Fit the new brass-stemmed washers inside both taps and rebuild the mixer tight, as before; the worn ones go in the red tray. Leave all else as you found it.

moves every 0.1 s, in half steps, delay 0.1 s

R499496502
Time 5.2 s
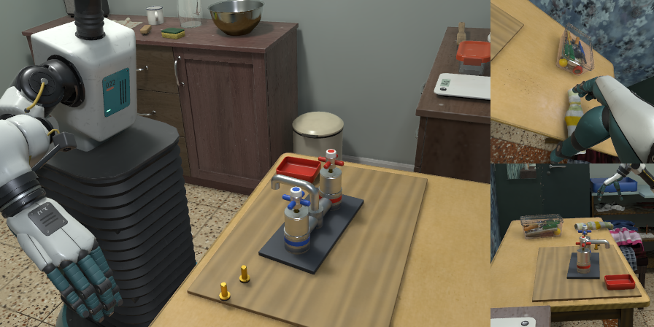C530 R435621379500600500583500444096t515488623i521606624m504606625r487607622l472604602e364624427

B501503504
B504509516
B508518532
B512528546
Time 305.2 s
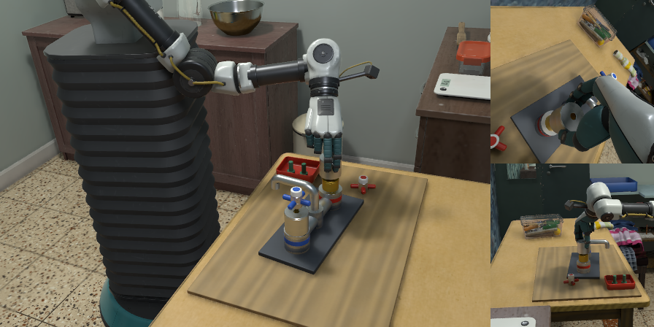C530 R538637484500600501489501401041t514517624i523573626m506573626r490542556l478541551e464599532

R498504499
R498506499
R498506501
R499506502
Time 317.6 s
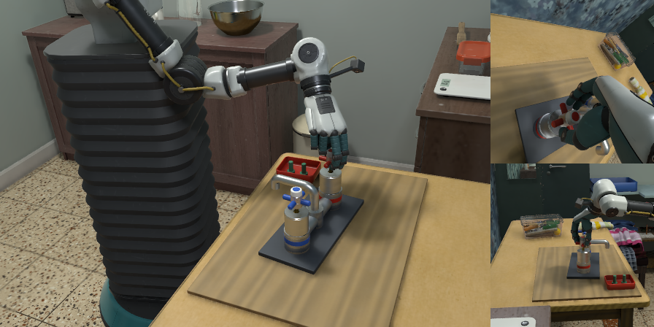C530 R538635483499600500520500402038t515521624i523574625m507573625r490540563l478540556e458602531

R499456502r500500502l500500502
R498458499r500500502
R499460496
R502470486l501499501
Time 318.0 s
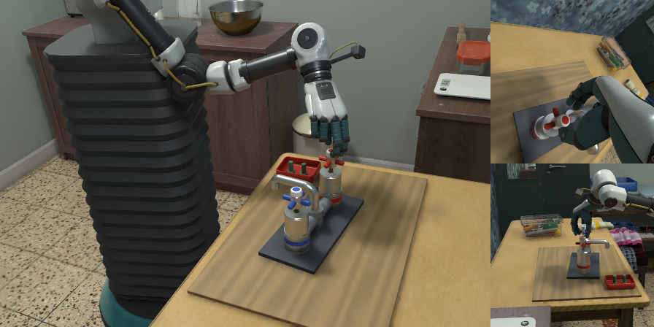C530 R538627483500600500520500402038t515521624i523574625m507573625r490540565l478540559e460601531

R504480478
R505496476
R503508482
R499516489
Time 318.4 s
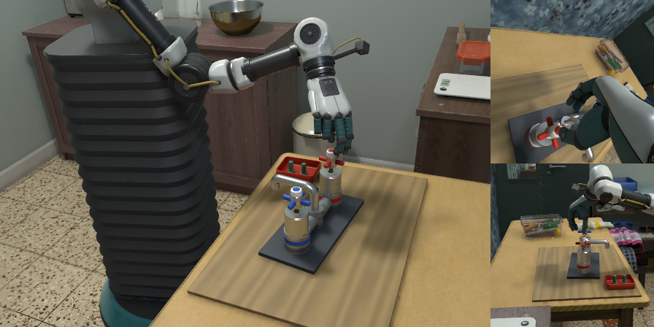C530 R540624478500600500520500402038t515521624i523574625m507573625r490540566l479539559e462600527

R499518498
R499518502
R499518502
R497520503
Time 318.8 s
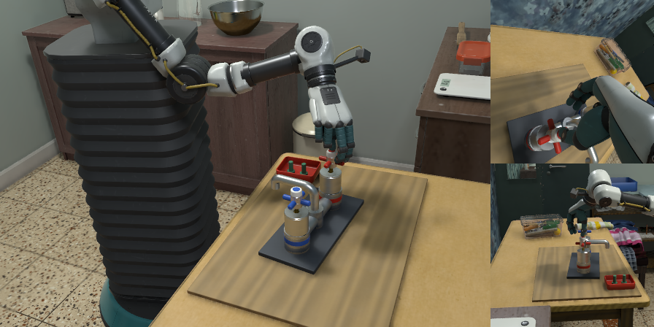C530 R540628477500600500520500402038t515520624i523574625m507573625r490540566l479539559e461600526

R497526503
R498530501
R498536501
R497536503
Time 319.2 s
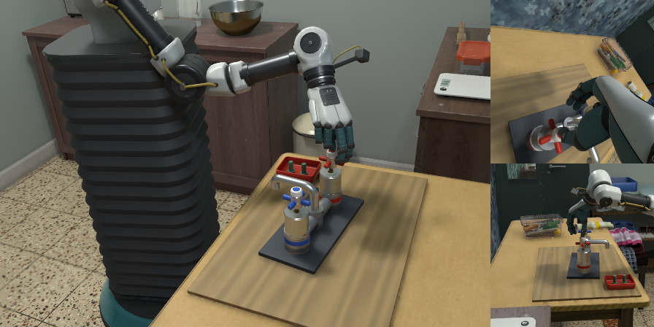C530 R540628477501600501520501402038t515520624i523574625m507573625r490540566l479539559e461600525

R497536503t501500501
hold
Rt502500502
hold
R495532503t503491502i500508500m500509500
R495520503t504479501i500517500m500518500
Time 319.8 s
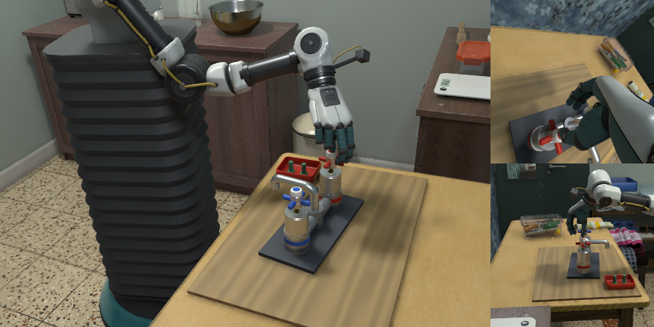C530 R540628477501600502520502402038t513520624i523574625m507573625r490540566l479539559e461600525

R496500505t504476500
R497468510t503475499
R498432514t500485498
R494406529t498501499
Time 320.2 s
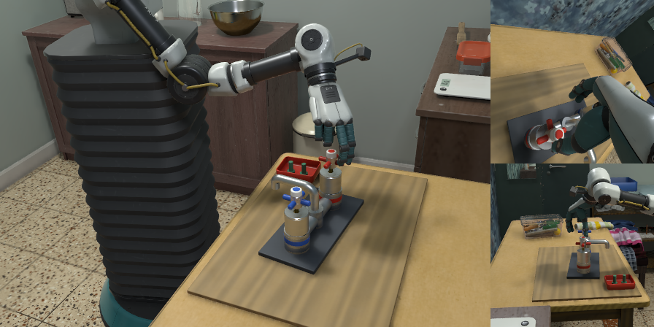C530 R540624477499600501520501402079t518496625i523590625m507591625r490540566l479539559e462600525

R487408546t498507500
R486428556t498507500
R488450557t499504500
R489472545
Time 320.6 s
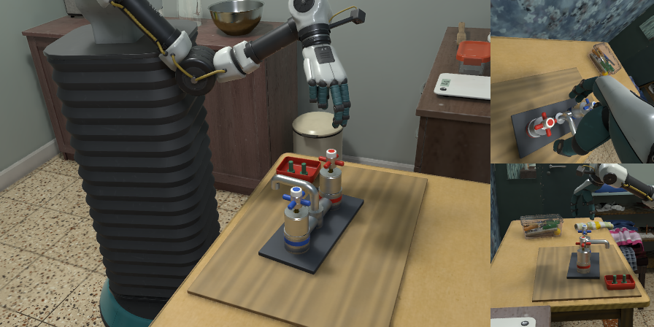C530 R538608486500600500520500402074t515501624i523590625m507591625r490540566l479539559e466598532

R493482531
R495492517
hold
hold
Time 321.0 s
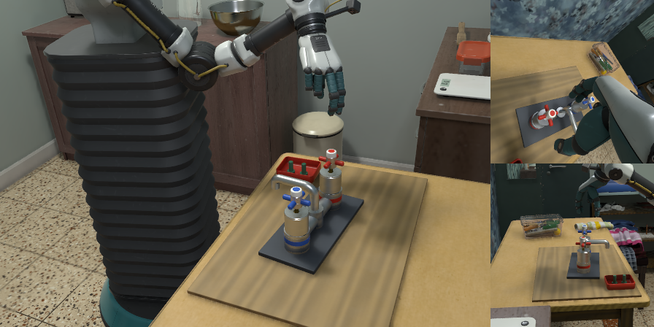C530 R537605492500600500520500402073t515502624i523590625m507591625r490540566l479539559e466597538

hold
hold
hold
hold
